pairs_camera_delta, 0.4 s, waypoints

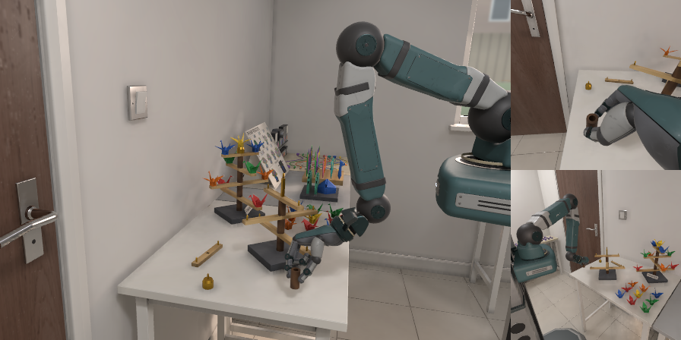R 95 242 900, -39 88 -27, -79 -17 60, 6, tips 15 32 124, 15 63 125, 6 44 69. Base. Camera 506, 3 -97 -23

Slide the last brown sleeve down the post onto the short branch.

position x=-66 y=-82 z=+20 rotation rx=-0.1 ry=+4.5 rz=+1.1 grip=-6 thumb thumb_x=+1 thumb_y=+10 thumb_z=-3 index index_x=+1 index_y=-9 index_z=-2 middle middle_x=+0 middle_y=+0 middle_z=-4 | base forward=+0 left=+0 turn_left=+0.0
